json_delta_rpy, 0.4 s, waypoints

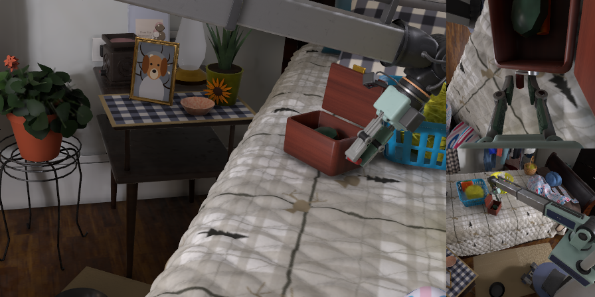R 897 -86 740, -55 3 -84, 79 34 -51, 24. Base. Camera 337 -1024 1208, 27 87 -41, 96 -27 8

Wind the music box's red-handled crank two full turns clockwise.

{"arm": {"position": {"x": -6.6, "y": -2.9, "z": -0.3}, "rotation": {"roll": 17.9, "pitch": -35.7, "yaw": -5.6}}, "base": {"forward": -0.1, "left": 0.0, "turn_left": 0.0}}
